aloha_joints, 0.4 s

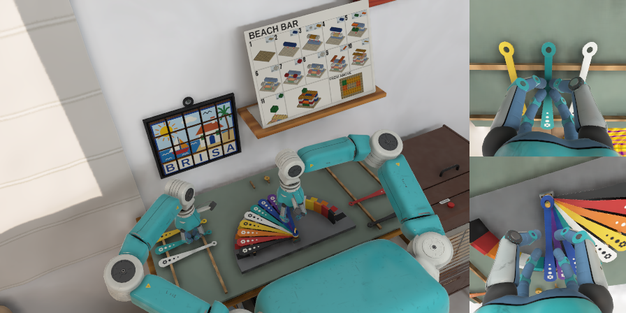R joints 122 40 -73 99 -64 93 -124, 404 -28 79, -2 1 -100, 86 52 -1, 32, tips 0 -23 124, 23 0 123, 0 23 123, -23 0 123. L joints 107 73 -77 100 -73 93 -84, 502 284 32, 1 0 -100, -70 -71 0, 11, tips 0 12 121, 12 0 122, 0 -12 121, -13 0 121. Torso joints 193. Base. Camera -361 352 1061, 73 -21 -64, -36 -93 -11
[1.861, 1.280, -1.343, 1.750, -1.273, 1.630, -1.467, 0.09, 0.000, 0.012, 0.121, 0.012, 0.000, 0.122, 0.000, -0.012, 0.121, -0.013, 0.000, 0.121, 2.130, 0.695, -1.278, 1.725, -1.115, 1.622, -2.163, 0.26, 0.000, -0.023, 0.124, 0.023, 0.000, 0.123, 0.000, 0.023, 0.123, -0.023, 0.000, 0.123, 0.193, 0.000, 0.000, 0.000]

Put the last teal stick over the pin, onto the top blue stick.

[1.897, 1.257, -1.320, 1.739, -1.246, 1.673, -1.514, 0.00, 0.000, 0.007, 0.118, 0.003, 0.000, 0.117, 0.000, -0.002, 0.117, -0.003, 0.000, 0.117, 2.155, 0.850, -1.323, 1.749, -1.154, 1.631, -2.052, 0.26, 0.000, -0.023, 0.123, 0.023, 0.000, 0.122, 0.000, 0.023, 0.123, -0.023, 0.000, 0.123, 0.193, 0.000, 0.000, 0.000]
